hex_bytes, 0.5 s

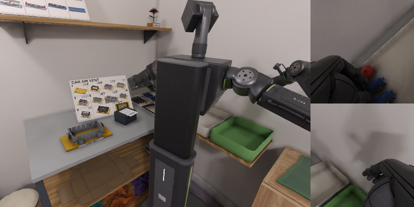R 578 253 796, -47 85 23, 46 2 89, 81, tips 13 -10 103, 18 89 104, 3 90 105, -11 90 102, -24 88 86. L 52 554 1422, 8 99 7, -76 11 -64, 0, tips 12 -33 104, 20 -45 106, 5 -46 105, -8 -33 52, -18 -33 47. Base. Camera 578, 1 40 92, 100 -4 0

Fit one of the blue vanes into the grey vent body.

8027FC8008008008000008008008008008008008008008008008008008008008007FE7DA667800800800FFF7FF8348167FE7E080C8047EF8108017FB7F17FC7FC806800800800
